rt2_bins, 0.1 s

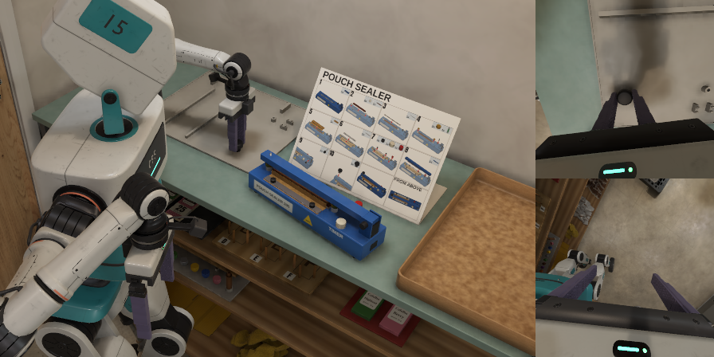R 261 -340 265, 0 0 -100, 0 -100 0, 128. L 234 480 36, 0 0 -100, 32 95 0, 34. Base. Camera 581 -1134 1250, -12 77 -63, 98 18 3

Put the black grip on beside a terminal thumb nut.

0 128 128 128 128 128 128 0 129 127 140 128 128 137 200 128 128 128
